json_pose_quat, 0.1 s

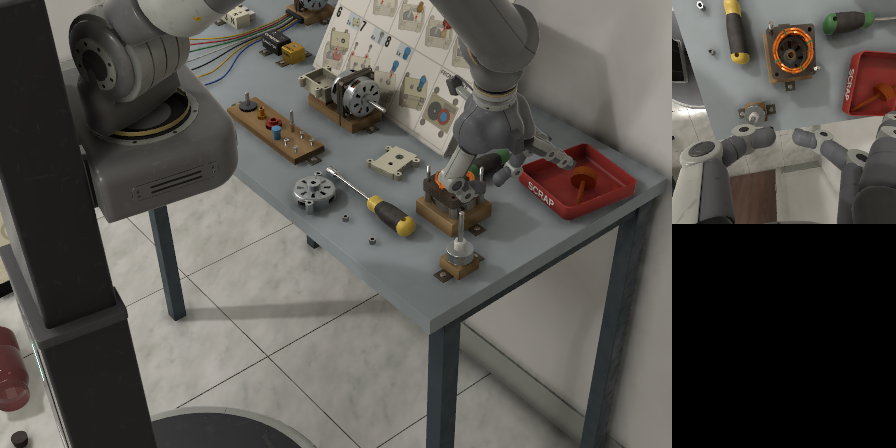R 525 -145 134, 9 12 -99, 100 0 9, 19, tips 0 -22 158, 30 125 157, 0 20 160, -30 125 157. Camera -217 -1133 1046, 34 70 -62, 88 -47 -4
{"arm": {"position": [0.525, -0.145, 0.134], "rotation": [0.011, -0.703, -0.707, -0.076], "gripper": 0.019, "thumb": [0.000, -0.022, 0.158], "index": [0.030, 0.125, 0.157], "middle": [0.000, 0.020, 0.160], "ring": [-0.030, 0.125, 0.157]}}

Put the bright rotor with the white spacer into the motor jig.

{"arm": {"position": [0.483, -0.151, 0.130], "rotation": [-0.014, -0.652, -0.757, -0.027], "index": [0.030, 0.124, 0.158]}}
